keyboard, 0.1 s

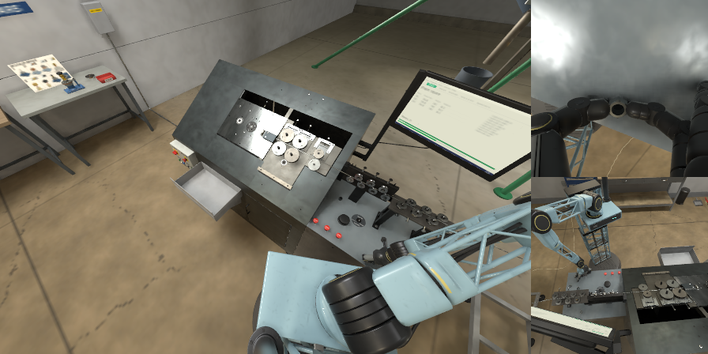R 611 1082 223, 4 100 6, 97 -3 -23, 19, tips 0 -24 157, 30 110 169, 0 18 159, -30 113 167. Base. Camera 1940, 0 79 61, 100 0 0

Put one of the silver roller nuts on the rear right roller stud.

> r7 x15 index 0 -1 0
